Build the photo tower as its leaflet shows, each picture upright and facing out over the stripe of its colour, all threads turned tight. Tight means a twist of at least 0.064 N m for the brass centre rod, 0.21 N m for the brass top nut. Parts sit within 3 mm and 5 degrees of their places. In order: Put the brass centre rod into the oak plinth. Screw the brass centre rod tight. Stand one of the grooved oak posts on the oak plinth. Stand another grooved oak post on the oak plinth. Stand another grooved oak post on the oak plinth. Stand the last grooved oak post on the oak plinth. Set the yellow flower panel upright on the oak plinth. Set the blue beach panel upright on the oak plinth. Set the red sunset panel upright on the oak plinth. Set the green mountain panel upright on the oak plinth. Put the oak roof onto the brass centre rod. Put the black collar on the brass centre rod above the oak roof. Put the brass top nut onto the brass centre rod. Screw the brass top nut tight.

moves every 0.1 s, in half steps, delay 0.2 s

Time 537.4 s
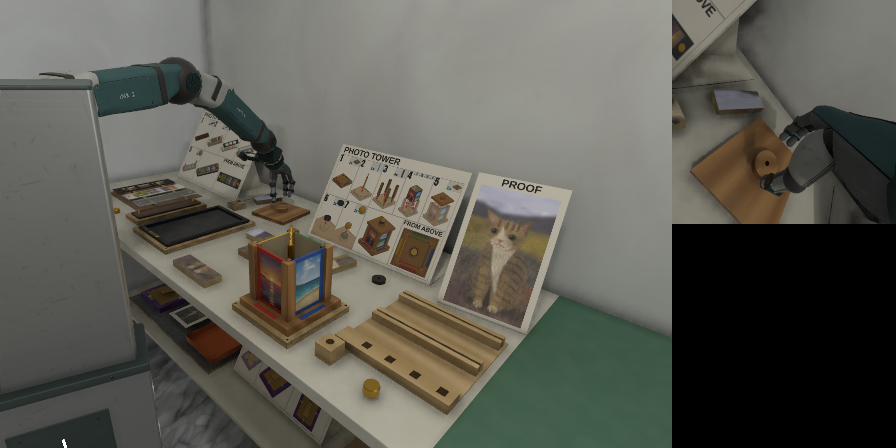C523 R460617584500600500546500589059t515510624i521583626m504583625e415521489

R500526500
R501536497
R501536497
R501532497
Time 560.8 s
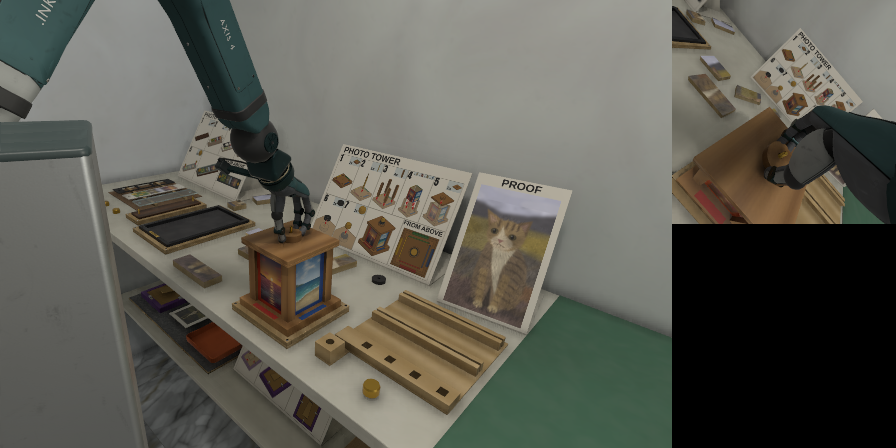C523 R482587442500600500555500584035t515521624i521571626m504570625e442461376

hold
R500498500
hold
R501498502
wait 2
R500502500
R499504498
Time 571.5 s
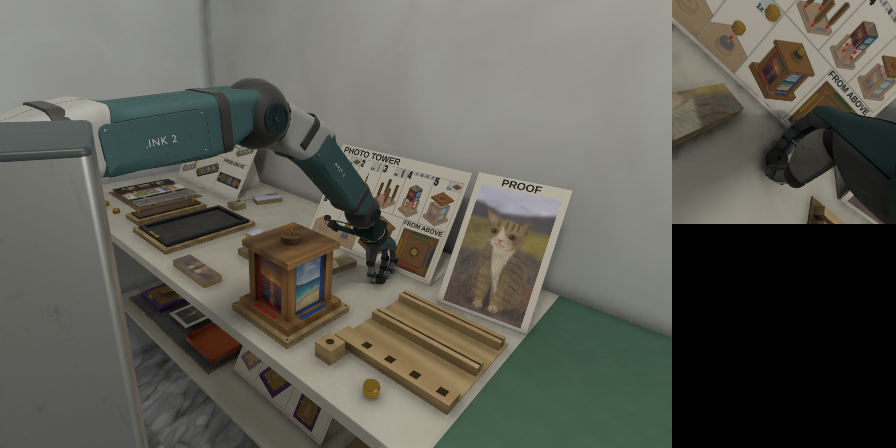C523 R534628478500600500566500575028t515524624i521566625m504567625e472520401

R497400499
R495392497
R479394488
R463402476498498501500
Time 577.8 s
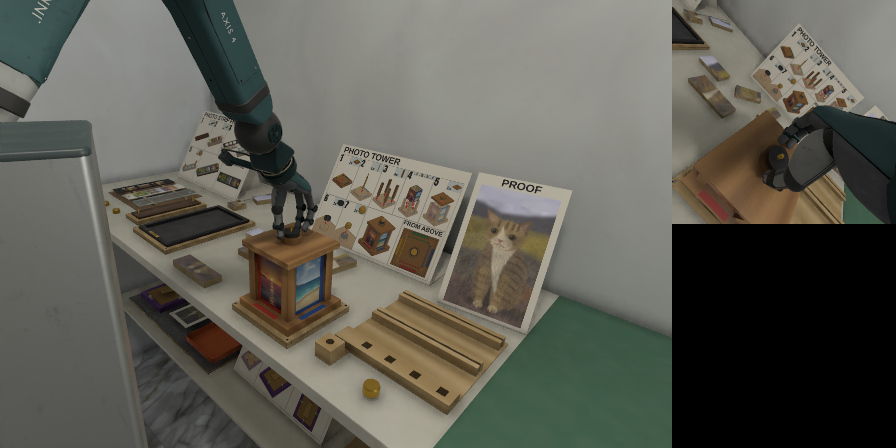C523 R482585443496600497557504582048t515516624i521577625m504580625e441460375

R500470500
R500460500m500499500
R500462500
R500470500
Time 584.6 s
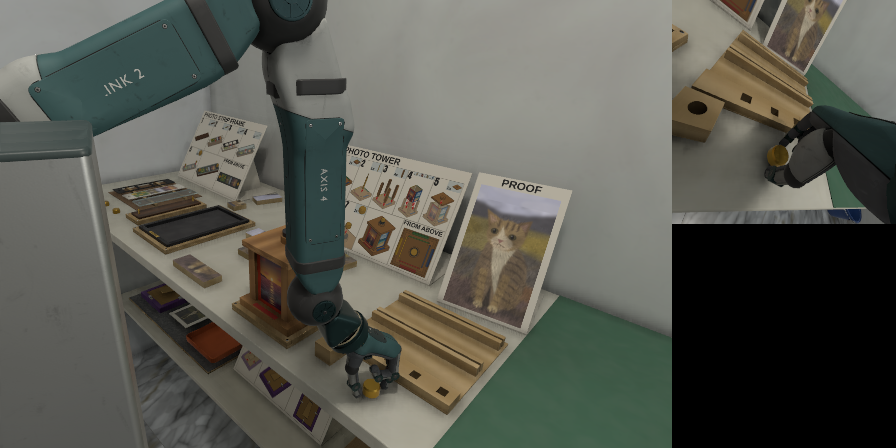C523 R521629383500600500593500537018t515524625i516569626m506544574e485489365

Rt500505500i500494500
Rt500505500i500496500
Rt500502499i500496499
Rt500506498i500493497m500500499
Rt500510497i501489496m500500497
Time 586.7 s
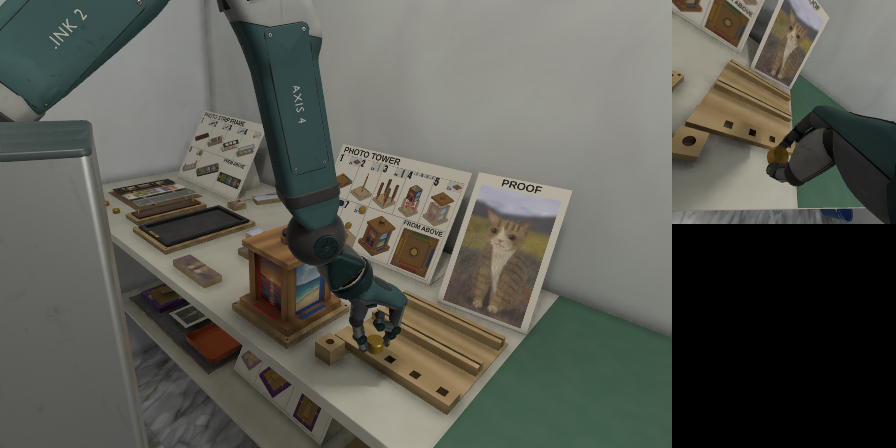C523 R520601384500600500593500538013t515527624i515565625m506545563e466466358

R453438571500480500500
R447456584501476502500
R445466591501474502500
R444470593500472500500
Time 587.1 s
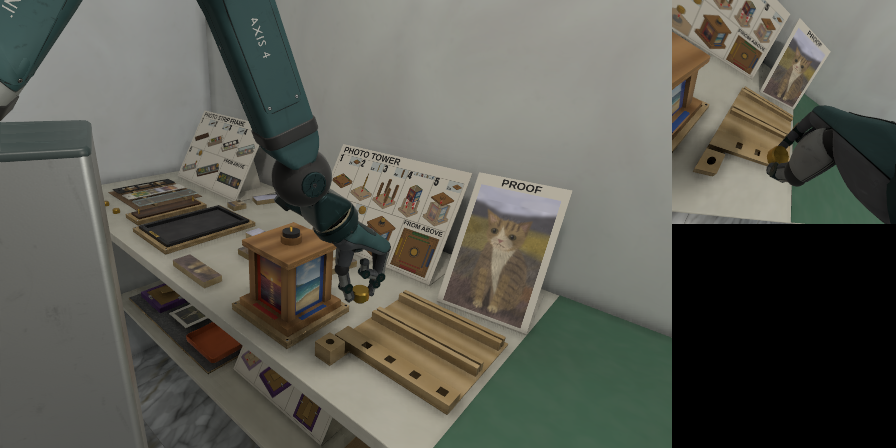C523 R512587397500600500586500550013t515527624i515565625m506545563e452458358

R442470594500472500500
R439470593501474502500
R438470595501474502500
R438470595501474502500
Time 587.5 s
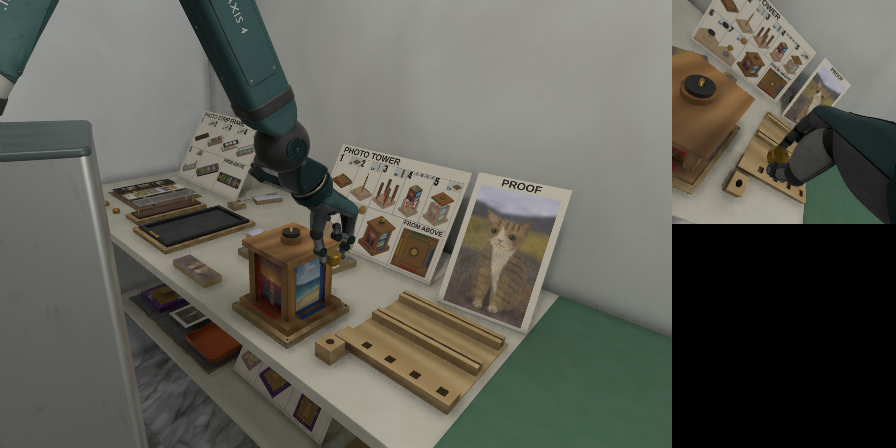C523 R498580418500600499573500568013t515527624i515565625m506545563e443455361

R439470593501476502500
R443472585502478499500
R449476577502480499500
R461482561501486502500
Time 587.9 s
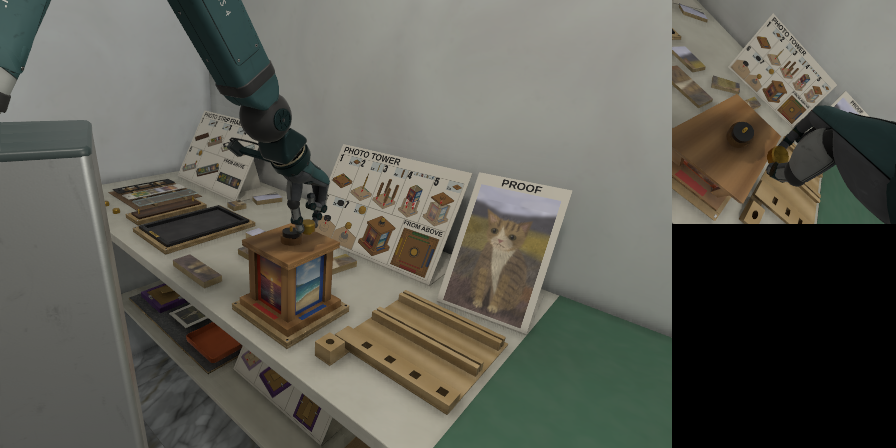C523 R487574435500600500560500580013t515527624i515565625m506545563e438454364

R473490542501492502500
R484494522
R492496509502498499500
hold
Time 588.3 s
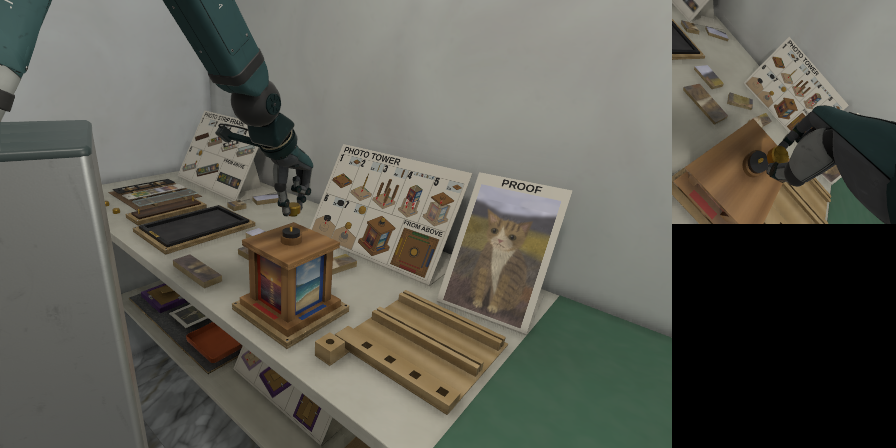C523 R483572442500600500556501583013t515527624i515565625m506545563e436455366

hold
hold
hold
R500512500
R500522500498500501500
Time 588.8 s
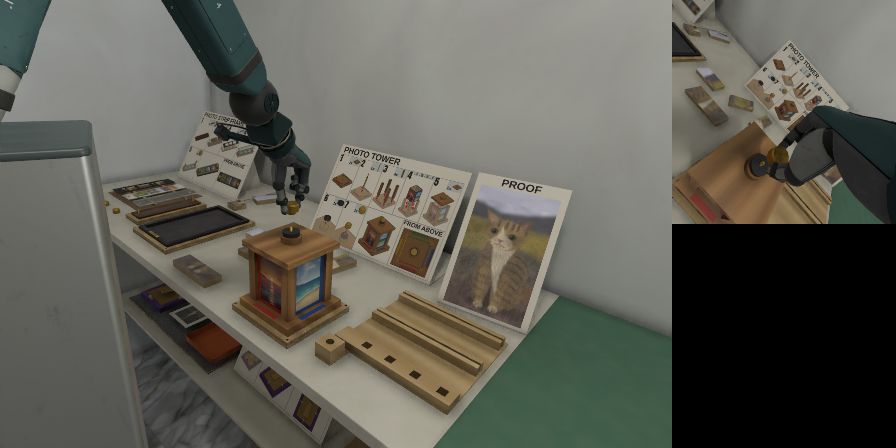C523 R482572442500600500556500583013t515527624i515565625m506545563e436455366

R501526502
R501522502
R500512500
hold
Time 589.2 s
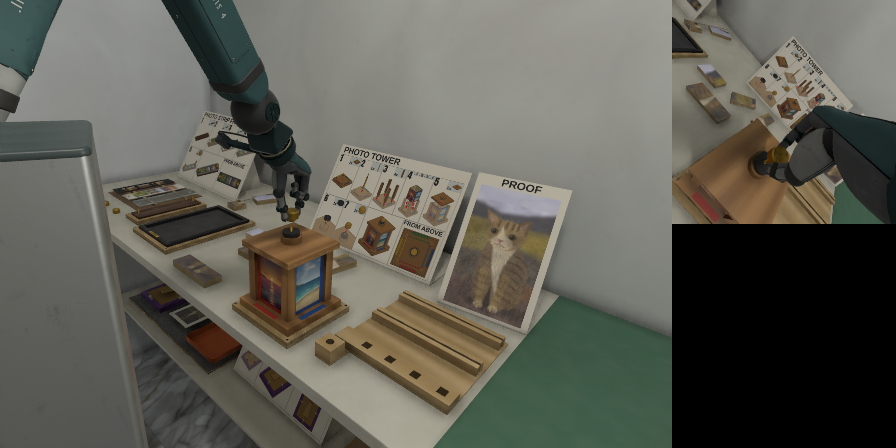C523 R482577443500600499556501583013t515527624i515565625m506545563e438456370

hold
hold
R500500500
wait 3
R500500500497498499500
R500502500497496499500
R501504502
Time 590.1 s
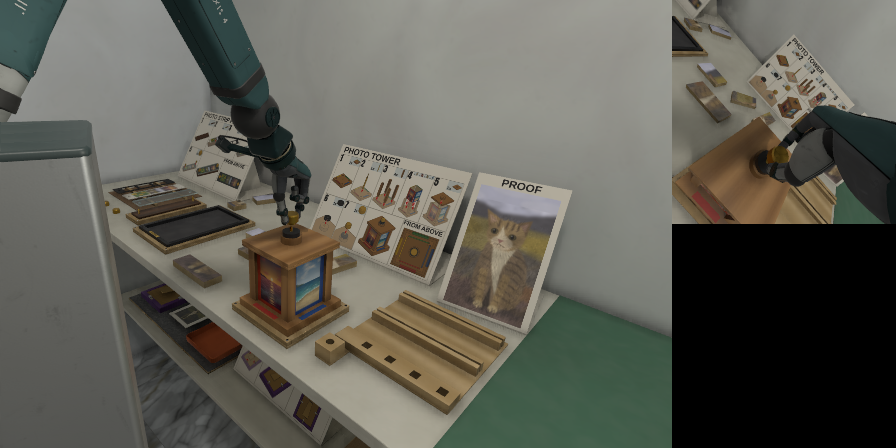C523 R482577442500600499556501583013t515527624i515565625m506545563e438457370

R500504500
R500504500
R500506500
R500506500
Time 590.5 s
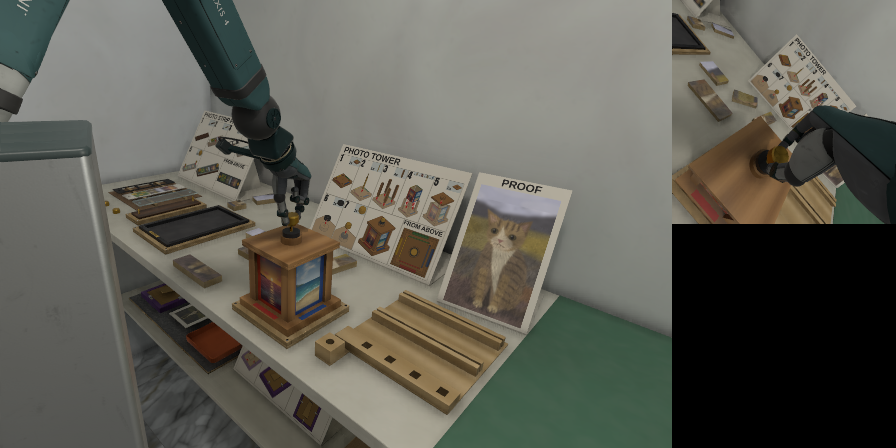C523 R482578442500600498554501584013t515527624i515565625m506545563e439457371

R500504500
hold
hold
R500500500
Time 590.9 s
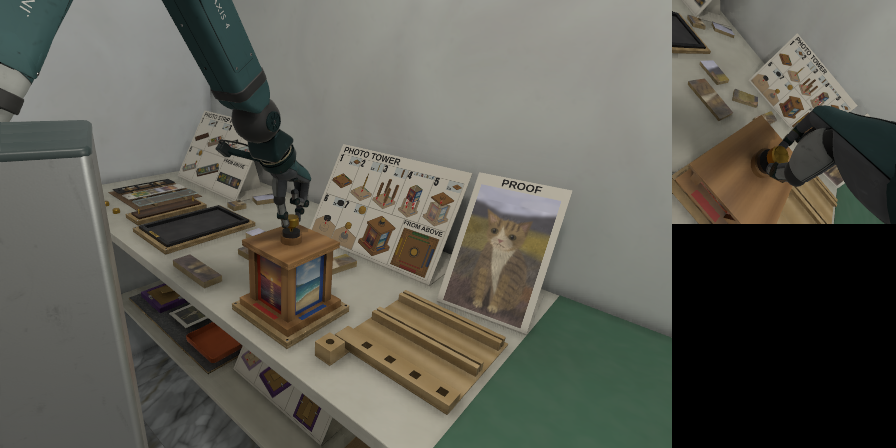C523 R482579442500600498554501584013t515527624i515565625m506545563e439458371

R500502500
R500504500
R500504500
R500504500
hold
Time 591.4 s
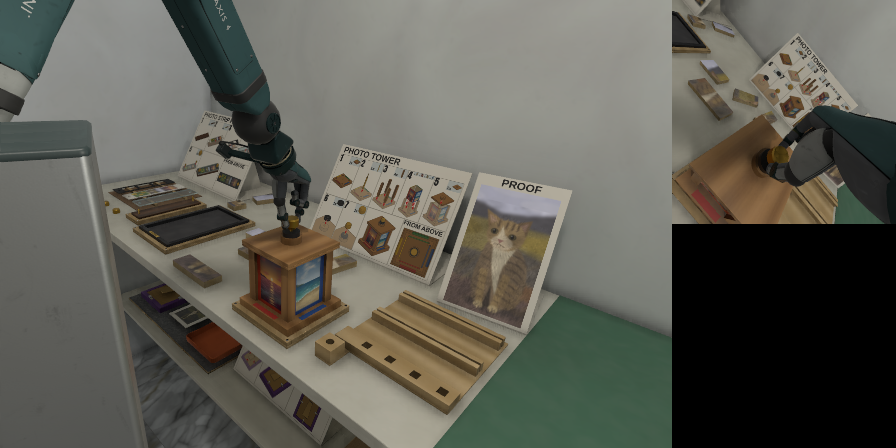C523 R482580443500600498554501584013t515527624i515565625m506545563e439458372

R500502500
hold
R500504500
Rt500511497i502491498
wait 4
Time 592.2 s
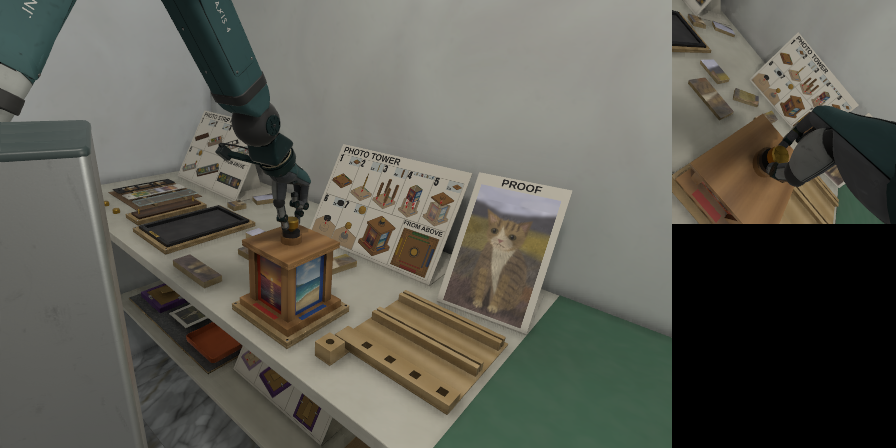C523 R482581442500600498554501584013t515527624i516565625m506545563e439458372

R500502500t501505499i501495499m500500501
Rt500496500i500504500m500500502
Rt498495500i502505500m500500503
Rt492498500i507503500m500500503
Rt486502500i512498500
Rt484507500i514493500m500500502
Rt490509500i510492500
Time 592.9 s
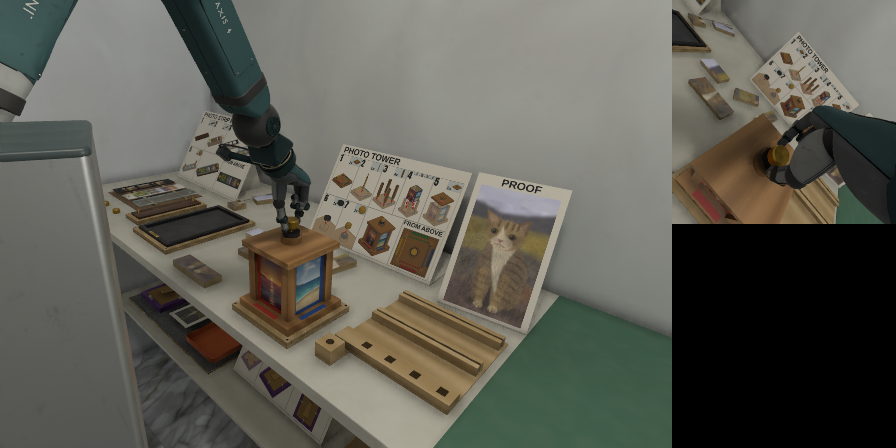C523 R482581442500600498554501584018t508524624i523568625m506545566e440458372

Rt498510500i502491499m500500502
Rt506511499i495489498
Rt510512499i493488497
Rt511507500i495492498
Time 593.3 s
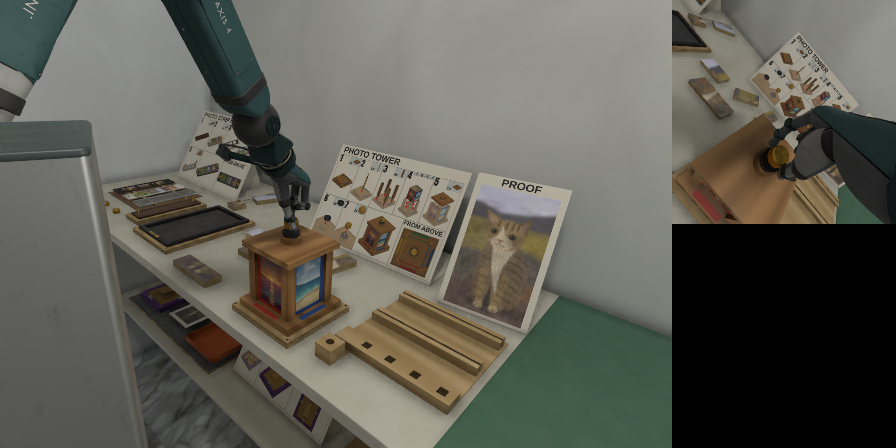C523 R482581442500600498554501584004t499533624i531559625m506545568e440458372

Rt510506499i494492497
Rt511506499
Rt511507498i493493496m500500501
Rt512508497i493493496
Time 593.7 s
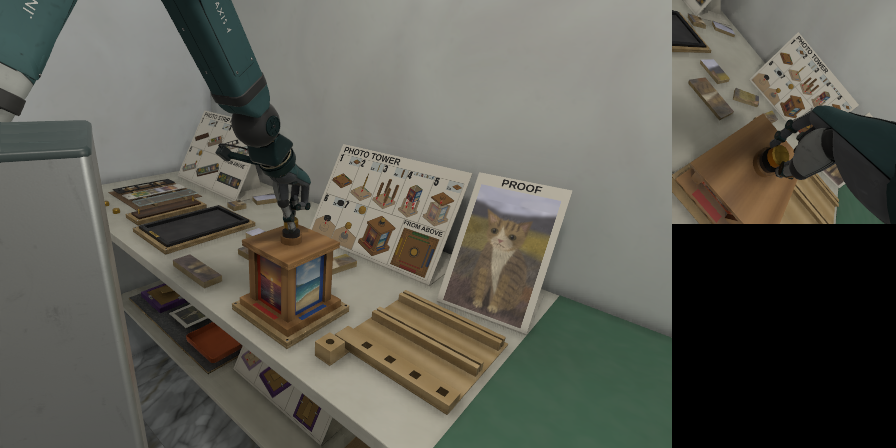C523 R482581443500600498554501584007t503531624i527560625m506545568e439458372

Rt513509497i493492496
Rt512510497i493491497
Rt511511497
Rt510513497i497489497
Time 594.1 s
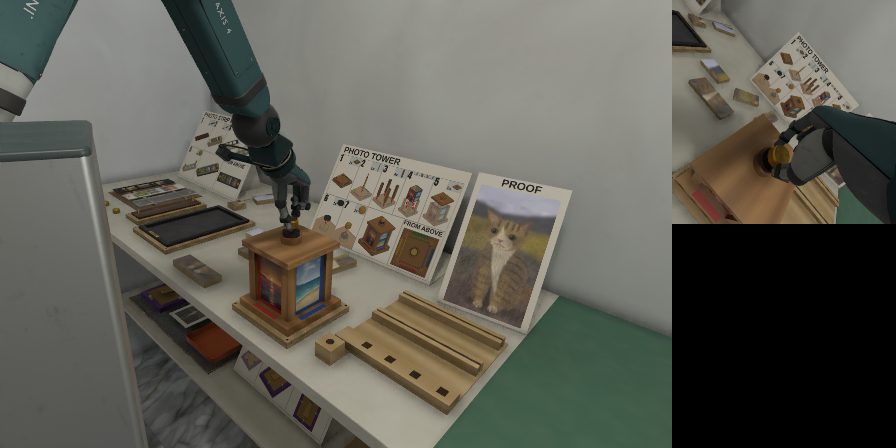C523 R482581443500600498554501584013t511527624i518564625m506545569e440458372

Rt505500500i498502500
Rt503496500i498504500
Ri499505500
Rt495497499i504503499
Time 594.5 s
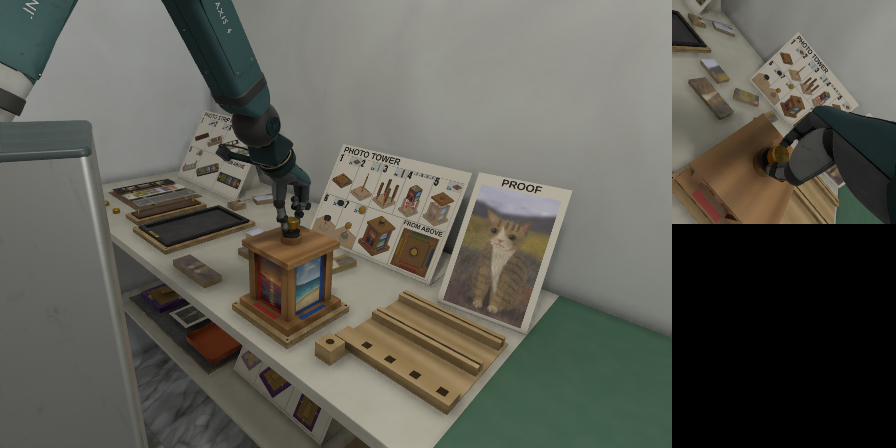C523 R482581442500600498554501584016t516525625i515566625m506545569e440458372

R502500499t488501500i511499500
Rt483506500i516494500
Rt485508500i514492500
Rt493509499i506491499
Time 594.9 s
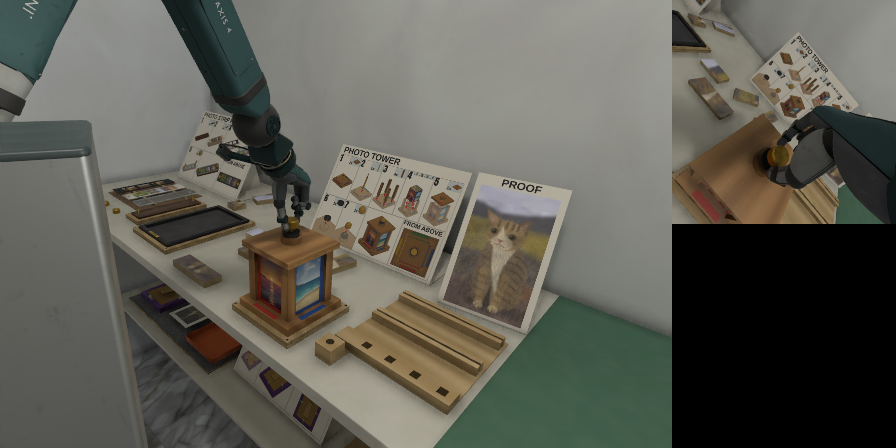C523 R482581442500600498554501584015t503526625i528566625m506545569e440458372

Rt503511499i498490498
Rt509512499i493488497
Rt511508500
Ri494492498
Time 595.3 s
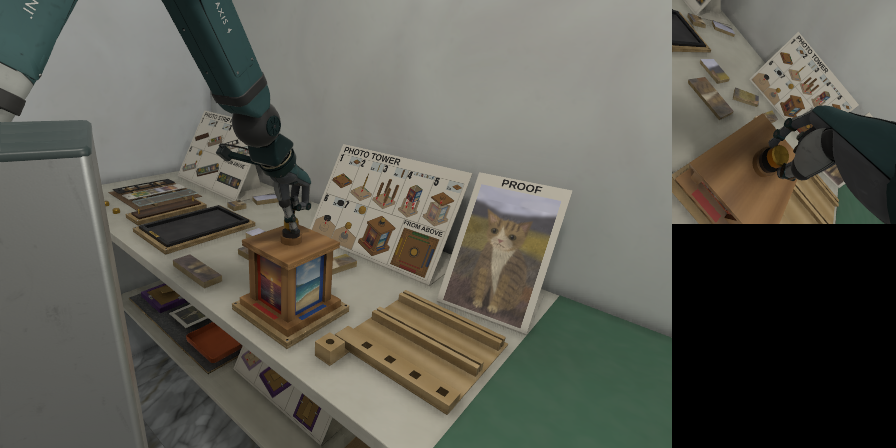C523 R482581442500600498554501584003t500533624i531558625m506545569e440458372

Rt510507499i493492497
Rt511507498i493493496
Rt512508497i493492496
Rt513509497i493492496
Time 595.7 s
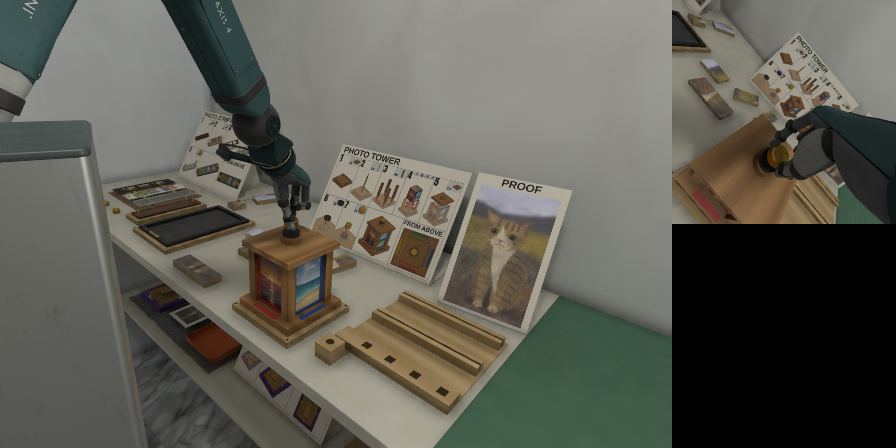C523 R482581443500600498554501584008t504530624i526561625m506545569e439458372

Rt513510497i493491497
Rt512511497i493490497
Rt511513497
Rt506500500i497501500
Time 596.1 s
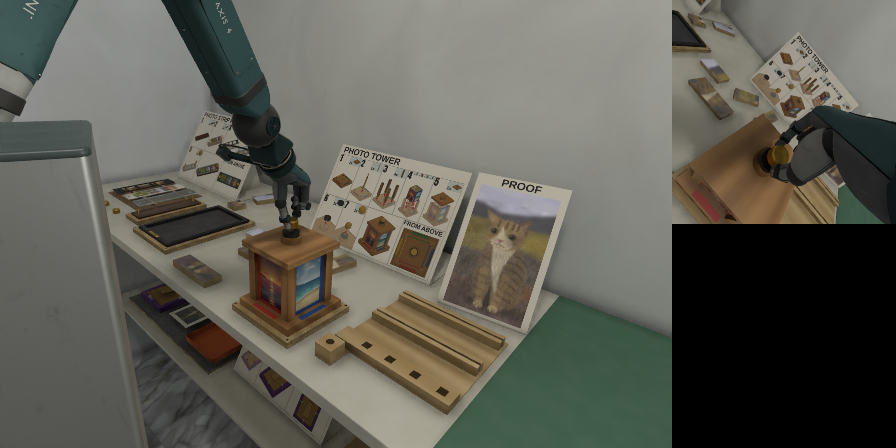C523 R482581443500600498554501584013t511527624i518564625m506545569e440458372

Rt503498500i499503500
Rt501496499i499505499
Rt498497499i502503499
Rt491499500i508501500
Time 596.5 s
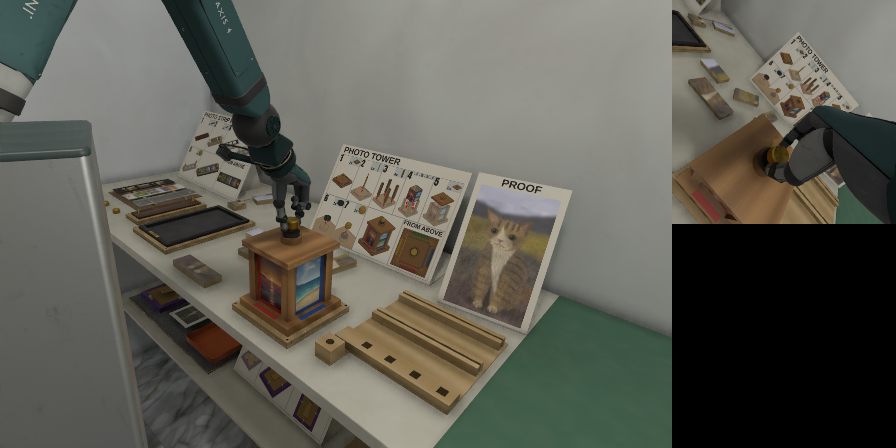C523 R482581442500600498554501584017t517524625i515567625m506545569e440458372

Rt484504500i514496500
Rt483508500i515493500
Rt490509500i510492500
Rt499510499i501491499
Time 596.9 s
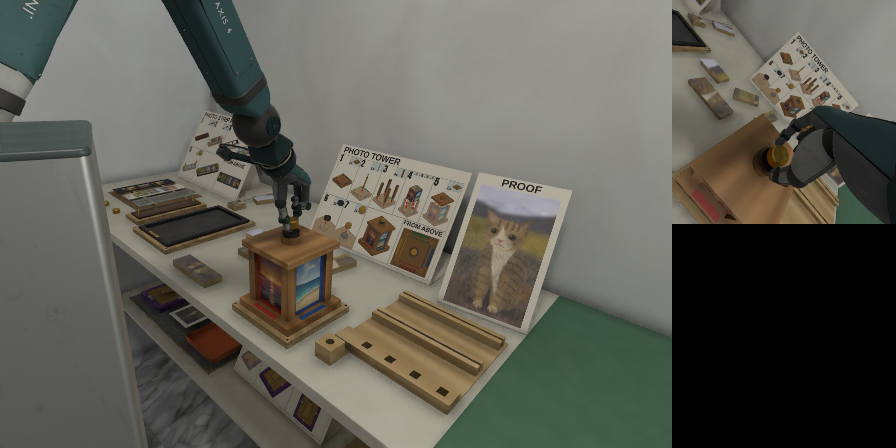C523 R482581442500600498554501584015t502526624i528565625m506545569e440458372

Rt507512499i494488498
Rt510512499i493488497
Rt510507500i494491498
Rt510507499i494492497
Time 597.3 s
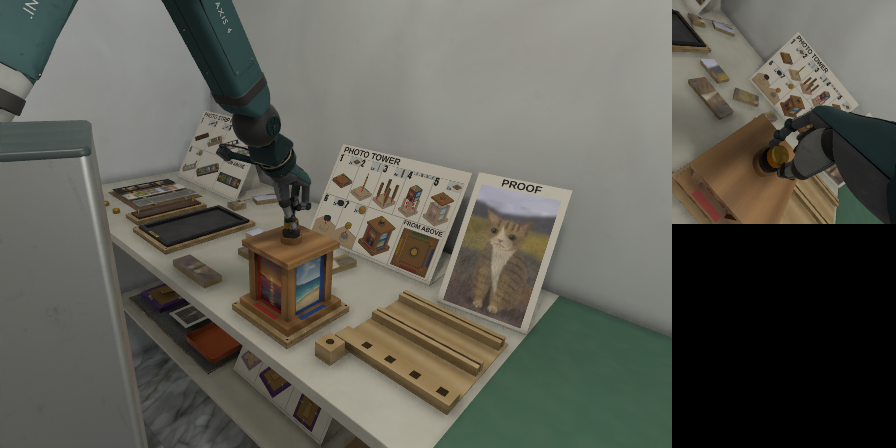C523 R482581442500600498554501584004t500533624i530559625m506545569e440458372

Rt511507499i493492497
Rt512507498i493492496
Rt513508497i493492496
Rt513509497i493492496
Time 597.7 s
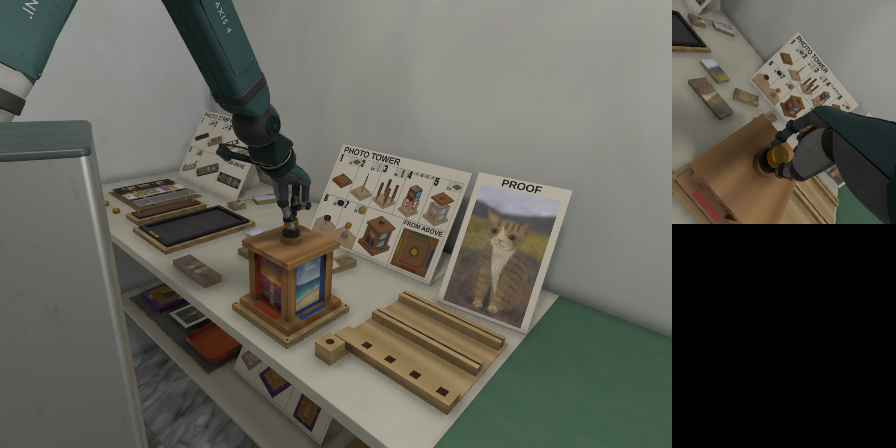C523 R482581443500600498554501584009t504529624i525561626m506545569e440458372

Rt513511497i494491496
Rt511512497i495490497
Rt509513497
Rt504499499i497502500
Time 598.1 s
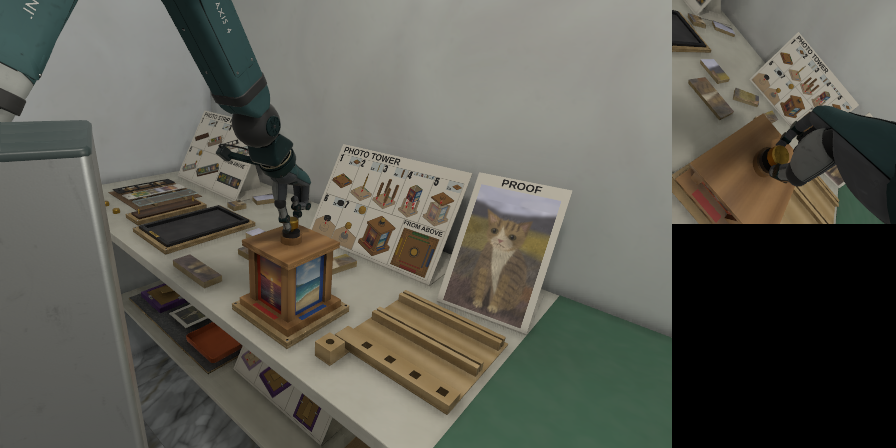C523 R482581442500600498554501584014t514527625i517565625m506545569e440458372

Rt502496500i498504500
Ri500504500
Rt494498500i505503500
Rt487502500i512499500
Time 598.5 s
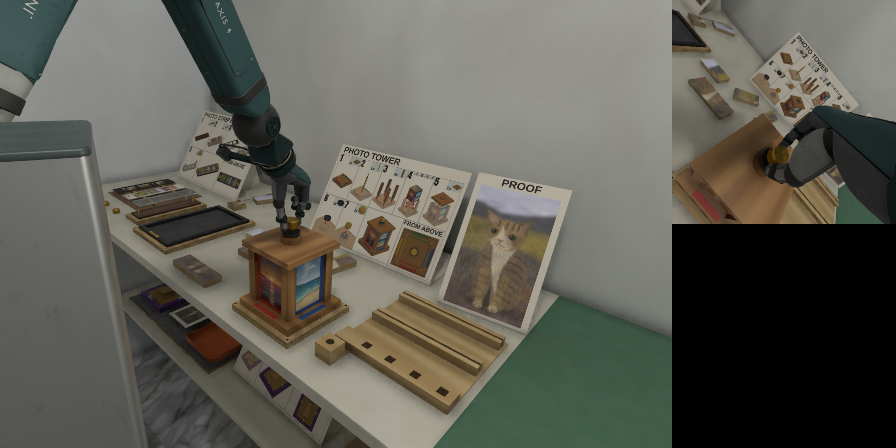C523 R482581442500600498554501584018t516524624i515568625m507545569e440458372

Rt483506500i516494500
Rt487509500i513491500
Rt496510499i505491499
Rt504511499i496489498
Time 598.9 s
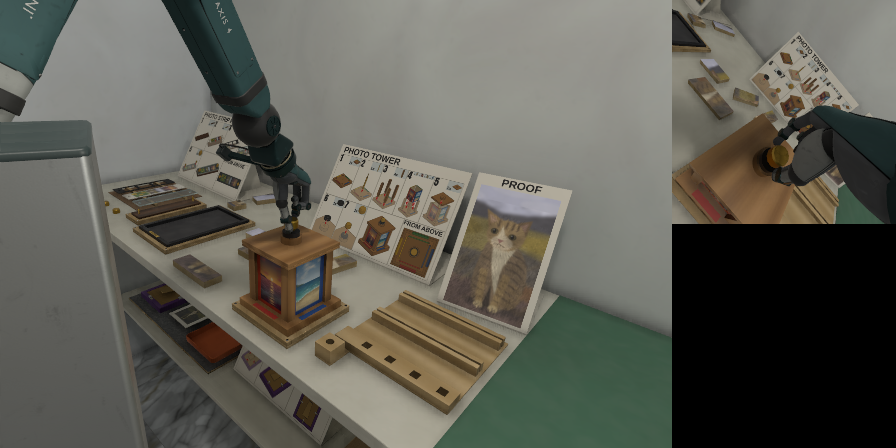C523 R482581442500600498554501584012t500527625i531564626m506545569e440458372

Rt509512499i493488497
Rt510507500i493491497
Rt510507499
Rt511507499i494492497
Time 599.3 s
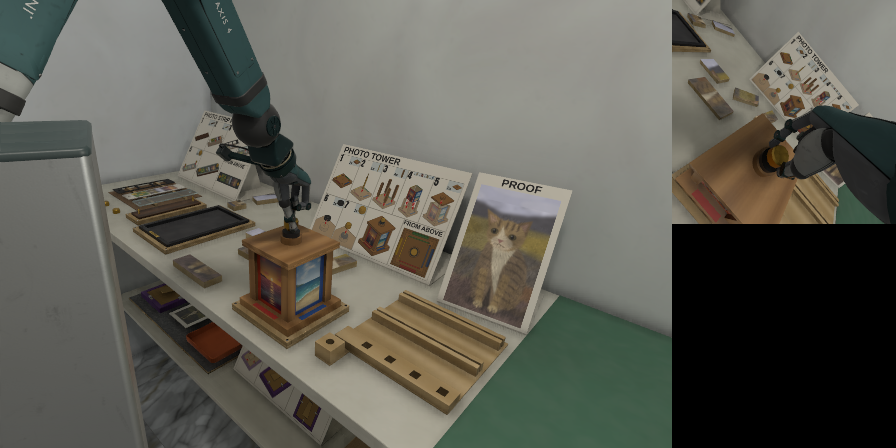C523 R482581442500600498554501584004t501533624i530559626m506545569e440458372

Rt512507498i494492496
Rt513508498i493492496
Rt513509497i492492496
Rt513510497i493491496
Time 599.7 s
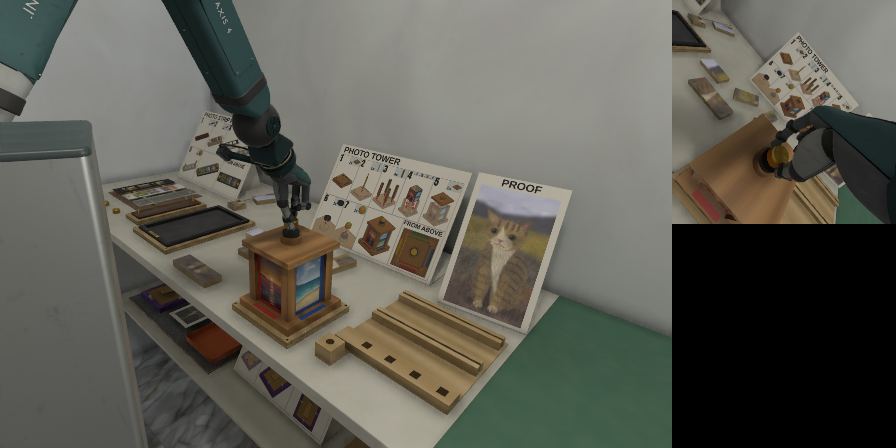C523 R482581443500600498554501584010t506529624i524562625m506545569e440458372

Rt512512497i494490497
hold
Rt505500499i497501500
Rt503497499i498503499
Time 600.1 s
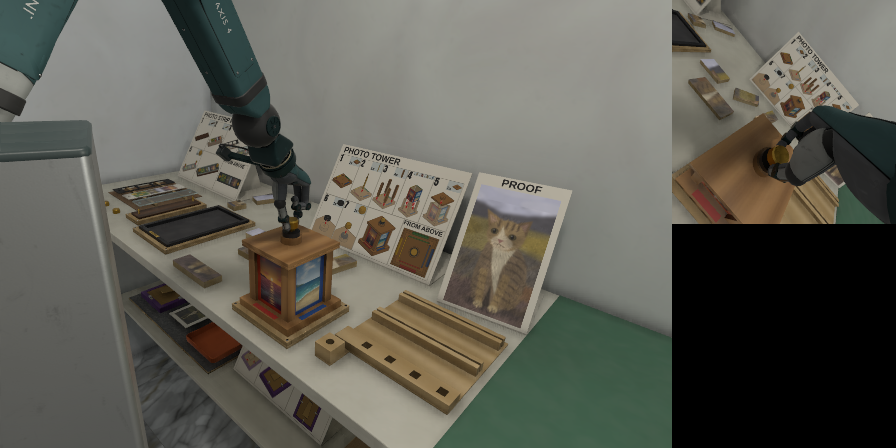C523 R482581442500600498554501584014t514526625i516565626m506545569e440458372

Rt502496499i499505499
Rt497497500i503503500
Rt489500500i509500500
Rt484505500i515495500
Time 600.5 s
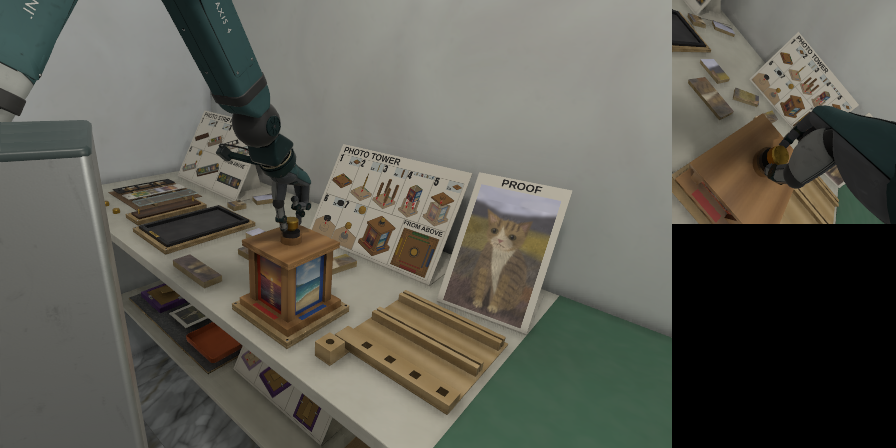C523 R482581442500600498554501584019t516523624i516569625m506545569e440458372

Rt484509500i515492500
Rt491509500i508492500
Rt501511500i499490499
Rt508512499i493488497
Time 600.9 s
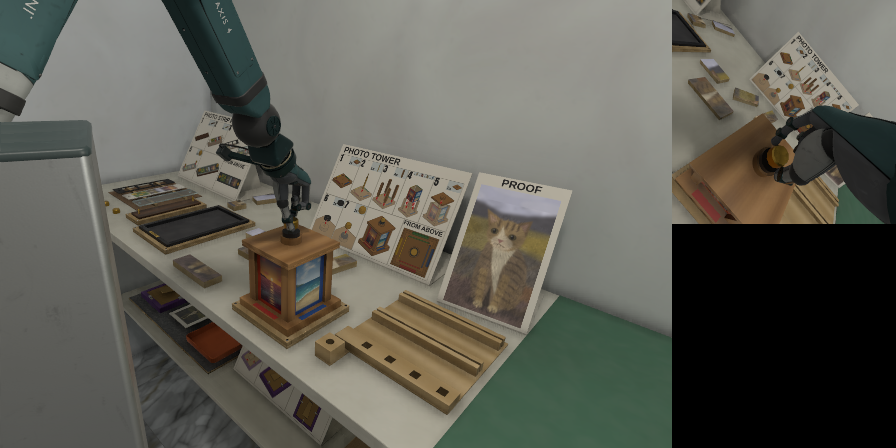C523 R482581442500600498554501584009t498529624i533562625m506545569e440458372

Rt510511499i493489497
Rt510507499i494492497
Rt511506499i494492497
Rt511506499i493492497
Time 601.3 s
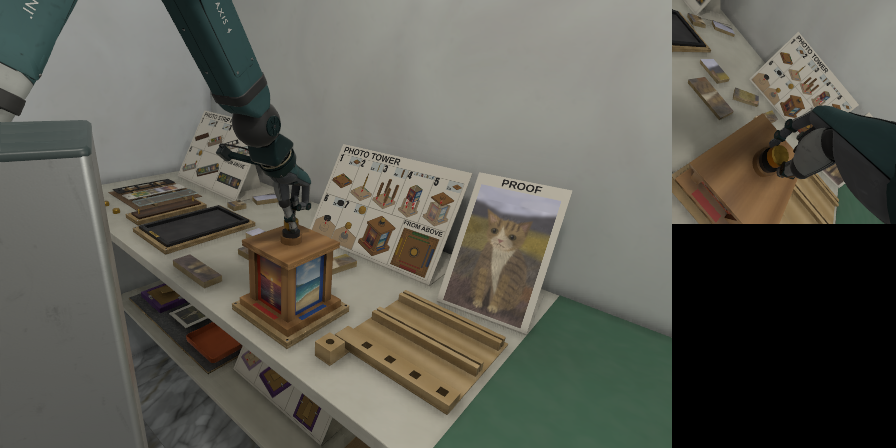C523 R482581442500600498554501584005t501533624i529559625m506545569e440458372

Rt512507498i493492496
Rt513509497i493492496
Rt513510497i493491496
Rt513511497i494490497
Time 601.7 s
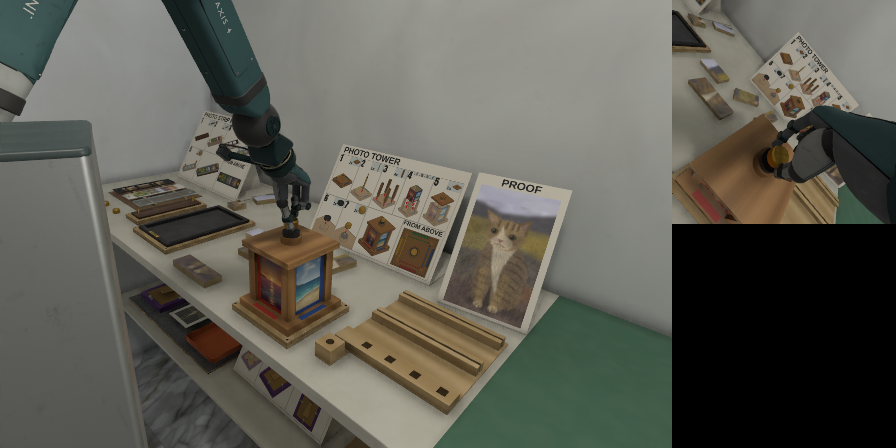C523 R482581443500600498554501584010t506529624i524562625m506545569e440458372

Rt511512497i495489497
Ri498489497
Rt503499499i498502499
Rt502496499i499505499
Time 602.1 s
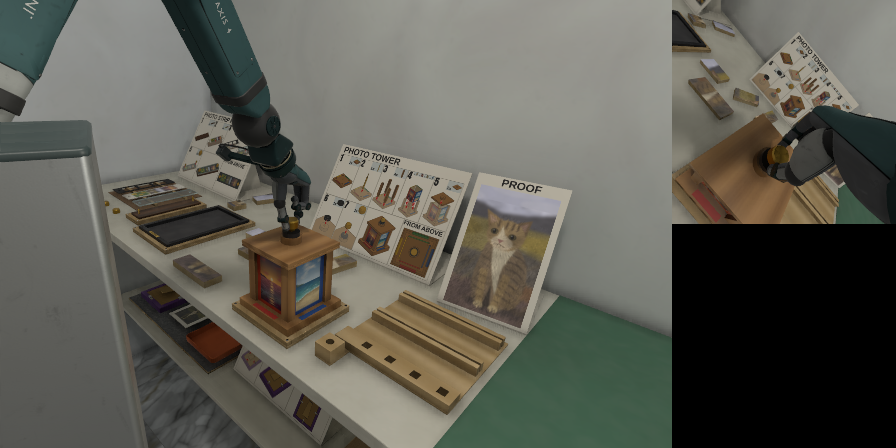C523 R482581442500600498554501584014t515526625i515565626m506545569e440458372

Rt499496500i500505500
Rt493499500i507502500
Rt486503500i514497500
Rt483508500i516493500
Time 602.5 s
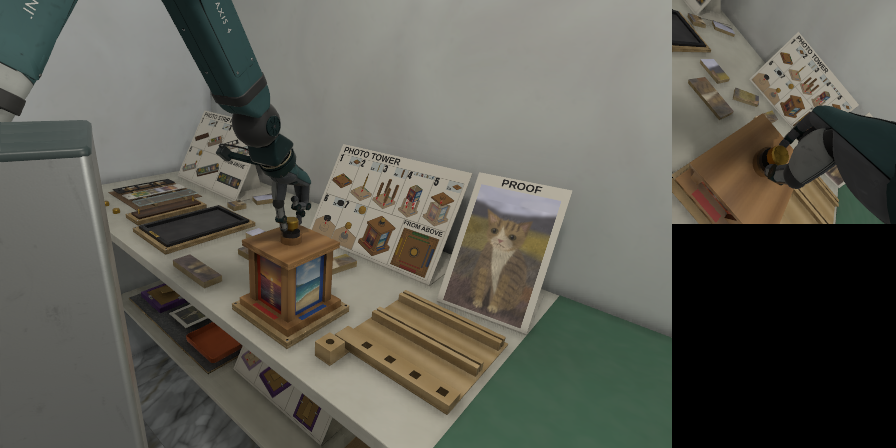C523 R482581442500600498554501584020t514523624i517569625m506545569e440458372

Rt488509500i511492500
Rt497510499i502491499
Rt506511499i495489498
Rt510512499i493488497
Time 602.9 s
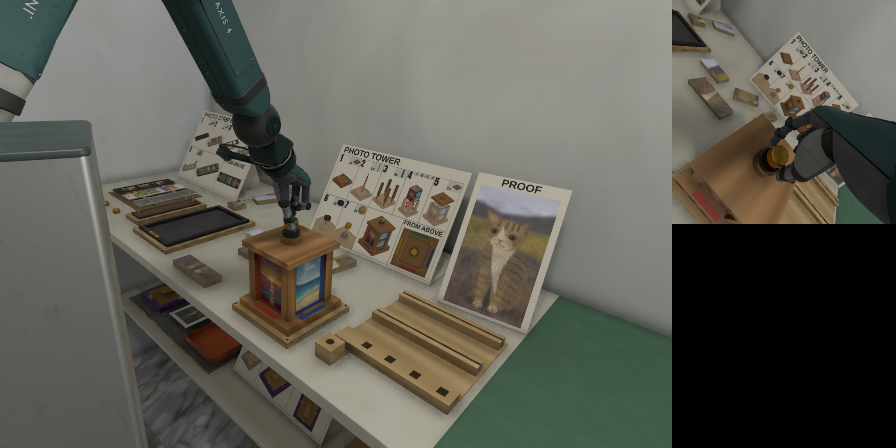C523 R482581442500600498554501584007t498531624i532561625m506545569e440458372

Rt510507500i494491498
Rt510507499
Rt511507499i494492497
Rt512507498i493492496
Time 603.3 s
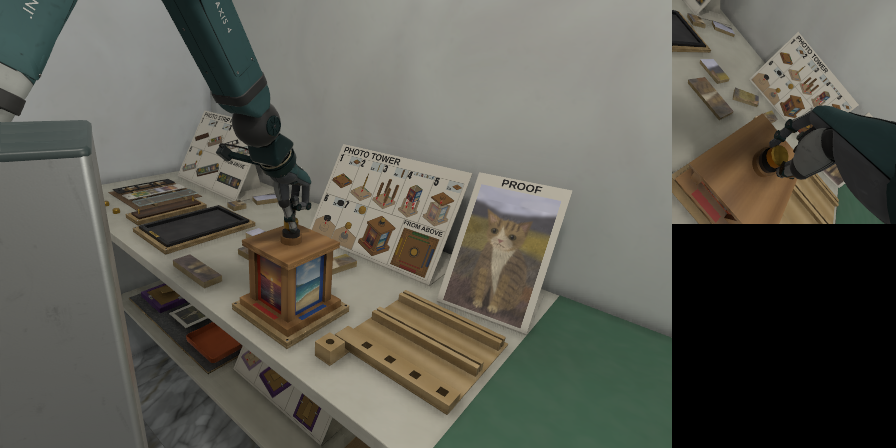C523 R482581442500600498554501584005t501532624i529559626m506545569e440458372

Rt513508498i492492496
Rt513509497i492492496
Rt513510497i493491496
Rt512512496i494490496
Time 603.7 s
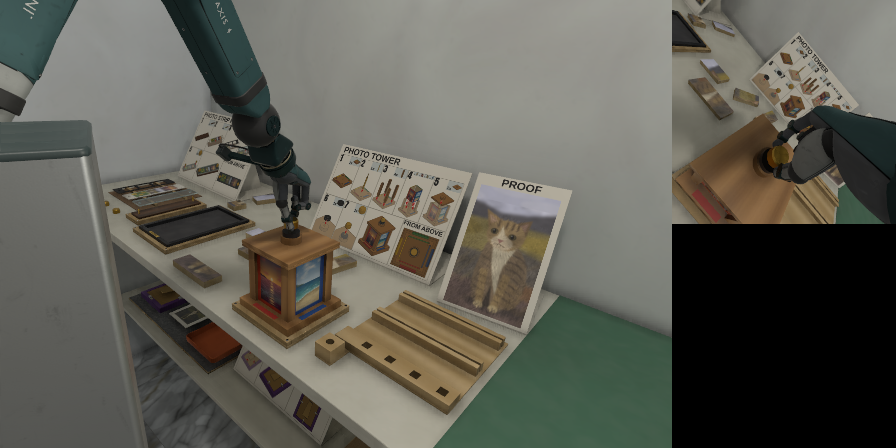C523 R482581443500600498554501584012t508528624i521564625m506545569e440458372

Rt510513497i497489497
Rt505500500i498501500
Rt503497500i499504500
Rt501496500i499505500
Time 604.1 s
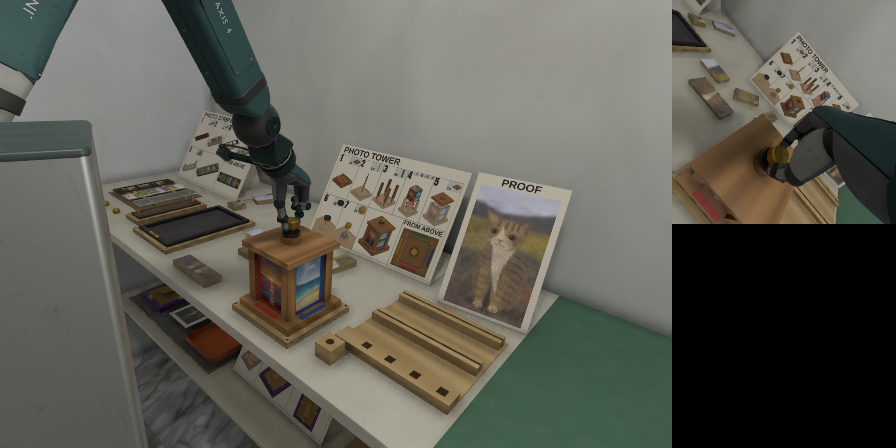C523 R482581442500600498554501584014t516526624i515565625m506545569e440458372

Rt495498500i504503500
Rt488501500i511499500
Rt483506500i516494500
Rt485508500i514492500
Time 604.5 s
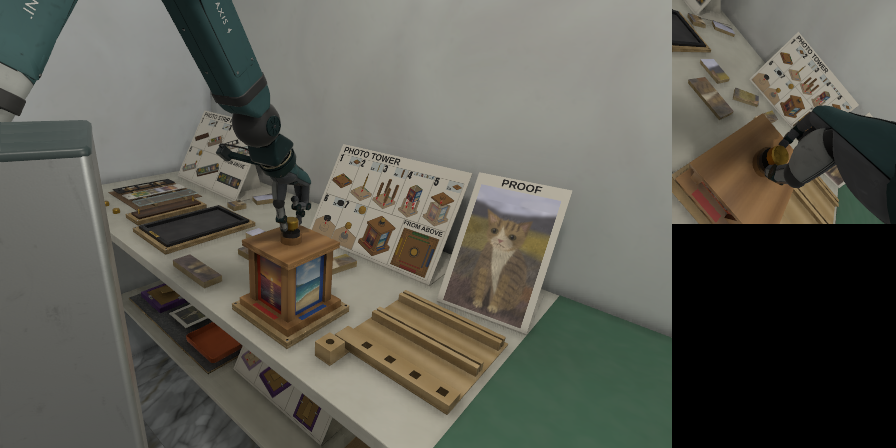C523 R482581442500600498554501584019t511523625i519569625m506545569e440458372

Rt493509499i506491499
Rt503511499i498490498
Rt509512499i493488497
Rt511508500
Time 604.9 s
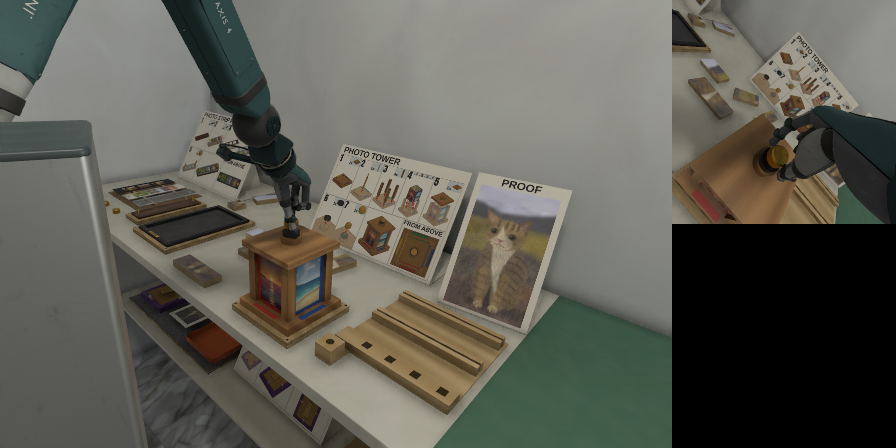C523 R482581442500600498554501584004t499533624i531559625m506545569e440458372

Ri494492497
Rt511507499i494492497
Rt511507498i493492496
Rt512507497i492492496
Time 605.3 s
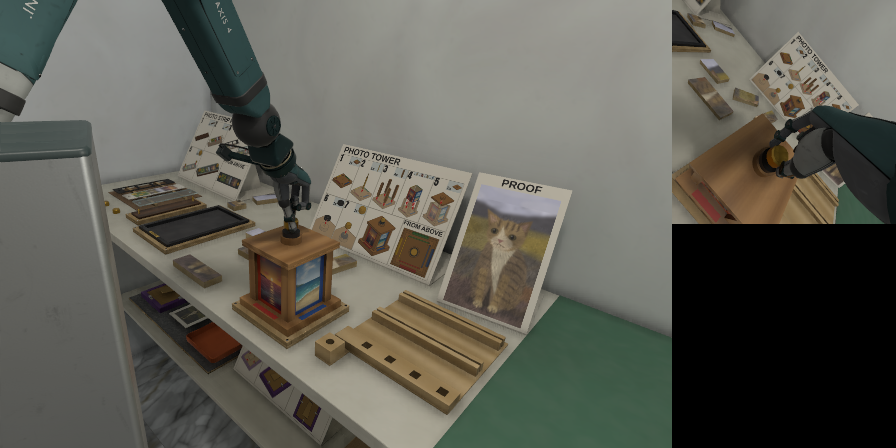C523 R482581442500600498554501584006t502532625i528560625m506545569e440458372

Rt513508497i492492496
Rt513510497i493491497
Rt512512497i494490497
Rt510513497
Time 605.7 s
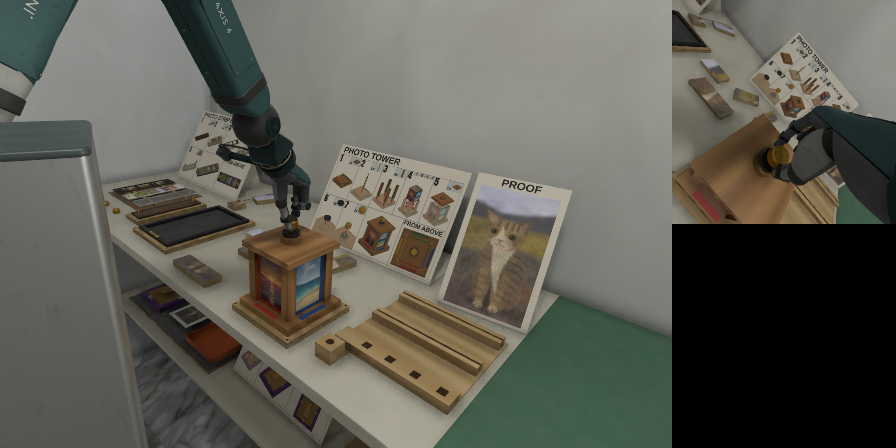C523 R482581443500600498554501584012t509527624i520563625m506545569e440458372

Rt506500500i497501500
Rt504498500i499503500
Rt502496499i499505499
Rt498497499i501503499
